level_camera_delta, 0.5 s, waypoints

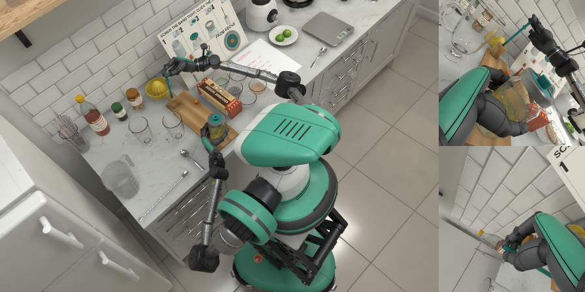R -371 1097 1033, -73 0 -68, -68 -1 73, 2, tips 15 35 125, 25 52 126, 7 53 125, -10 41 57, -21 41 52. L -160 1240 831, 45 8 89, 89 -1 -45, 73, tips 15 -3 124, 21 -90 125, 4 -91 125, -12 -92 121, -27 -90 109. Base. Camera 2229, -11 85 51, 99 12 0

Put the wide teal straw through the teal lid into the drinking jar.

R543439461500493500498t502518494i497490496m499493496r499500499l500500499 L500500500500500500485t503458493i500522499m500512499r501506500l500503501 B500500500
